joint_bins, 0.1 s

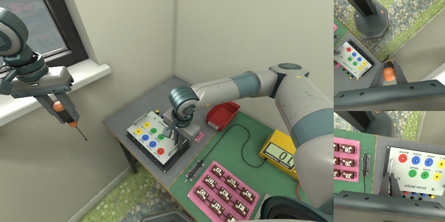R joints 76 36 -91 134 -105 91 -27, 417 -126 70, 0 0 -100, 82 57 0, 6. L joints 88 48 -70 125 -81 106 -102, 484 228 258, 0 0 -100, 0 100 0, 29. Torso joints 707. Base. Head -12 49. Camera 132 -16 629, 64 -14 -75, -21 -98 0

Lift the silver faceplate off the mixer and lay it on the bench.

127 129 128 129 127 127 128 0 128 128 128 128 128 128 128 0 128 128 128 128 128 128
